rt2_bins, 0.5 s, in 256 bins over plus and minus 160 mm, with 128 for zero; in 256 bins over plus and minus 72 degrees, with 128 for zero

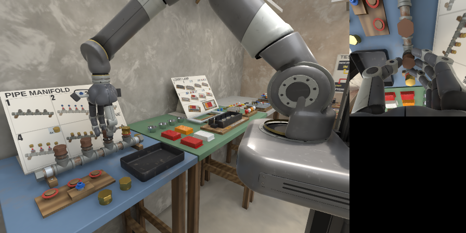R 642 65 967, 0 0 -100, 92 -38 0, 29, tips 0 -25 175, 30 18 176, 0 27 179, -30 15 176. Base. Camera 119 510 1199, 45 -85 -27, -88 -47 -1

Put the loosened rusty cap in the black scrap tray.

0 129 128 128 127 128 229 232 128 128 128 128 128 128 128 128 128 128 128 128 128 128 128
